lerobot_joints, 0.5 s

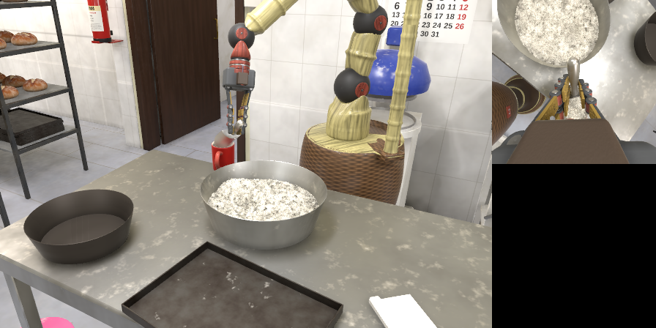R joints -5 -12 33 107 29 44 -106, 506 134 1132, 18 35 -92, 98 -2 18, 18. Torso joints 264. Camera 808 1249 1550, -26 -87 -42, -96 29 -1
{"j1.pos": -4.7, "j2.pos": -12.3, "j3.pos": 33.2, "j4.pos": 106.5, "j5.pos": 29.1, "j6.pos": 43.7, "j7.pos": -105.7, "grip.pos": 13, "t1.pos": 263.6}

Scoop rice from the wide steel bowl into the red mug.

{"j1.pos": 9.8, "j2.pos": -10.6, "j3.pos": 35.7, "j4.pos": 103.5, "j5.pos": 47.3, "j6.pos": 58.4, "j7.pos": -126.8, "grip.pos": 0, "t1.pos": 263.6}
